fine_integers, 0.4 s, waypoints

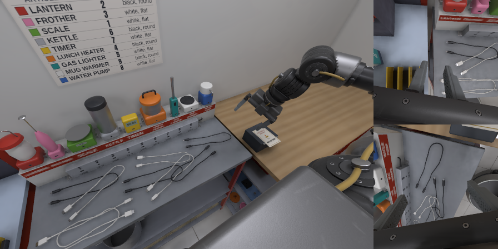R 409 -507 229, 37 19 -91, -84 -34 -41, 110. L 504 405 247, 50 -13 -86, -25 -97 0, 30. Base. Head -30 45. Camera 120 -42 680, 61 -35 -71, -50 -86 0
40930,-50722,22891,-22911,15324,-2937,11000,50443,40539,24738,29412,-3656,8169,2962,0,0,0,-5293,7915

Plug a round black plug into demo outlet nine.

45534,-45366,22384,-26996,7212,-5284,11000,50416,40577,24695,29410,-3653,8168,2962,-2,-1,5,-5293,7915
